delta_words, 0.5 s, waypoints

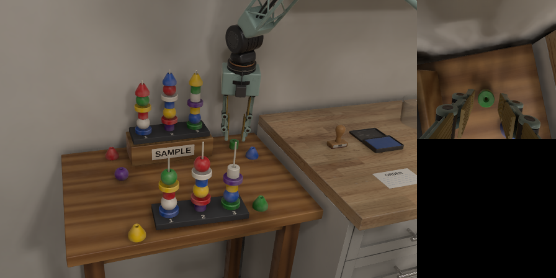R 122 659 1276, 0 99 10, 100 0 -1, 44. Base. Camera 720, 2 47 88, 100 -5 0

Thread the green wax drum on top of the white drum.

R down 25 near 1 tipaway 0 B500500500
